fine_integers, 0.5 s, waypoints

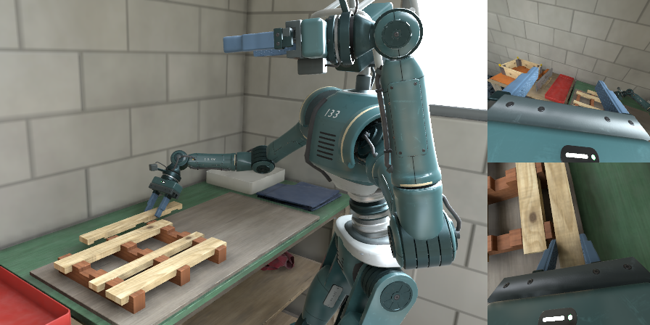R 609 -331 71, 42 48 -77, 76 -65 0, 42. L 372 440 637, 90 -43 -12, -44 -90 -5, 110. Base. Camera 434 1098 637, -9 -96 -26, -100 8 4
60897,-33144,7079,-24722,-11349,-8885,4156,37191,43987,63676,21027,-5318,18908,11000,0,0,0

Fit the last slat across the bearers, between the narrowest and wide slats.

59176,-22652,9966,-24788,-11412,-8859,2764,37146,43962,63668,21026,-5313,18918,11000,-13,-53,1
